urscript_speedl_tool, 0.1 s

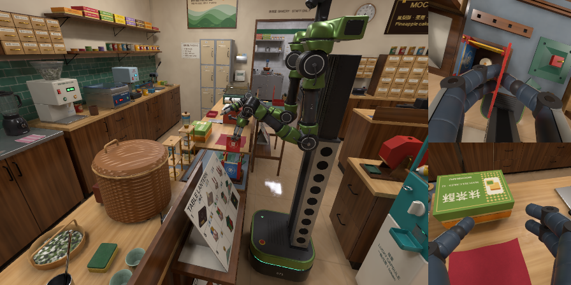R 89 472 1619, -74 53 42, 41 -14 90, 65, tips 0 -42 145, 12 41 146, -12 41 146. L 127 475 1084, -33 94 -3, 2 3 100, 0, tips 0 7 144, 12 -5 145, -12 -9 145. Base. Camera 1611, 1 42 91, 100 -1 0

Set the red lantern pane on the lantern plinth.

speedl(in_tool([0.000, 0.000, 0.000, 0.00, 0.00, 0.00]), a=5) # right
rq_move(122) # right
set_thumb([0.000, 0.000, 0.000]) # right
set_index([0.000, 0.000, 0.000]) # right
set_middle([0.000, 0.000, 0.000]) # right
speedl(in_tool([-0.005, -0.001, 0.002, 0.00, 0.00, 0.02]), a=5) # left
rq_move(255) # left
set_thumb([0.000, 0.000, 0.000]) # left
set_index([0.000, 0.000, 0.000]) # left
set_middle([0.000, 0.000, 0.000]) # left
set_base([0.000, 0.000, 0.00])
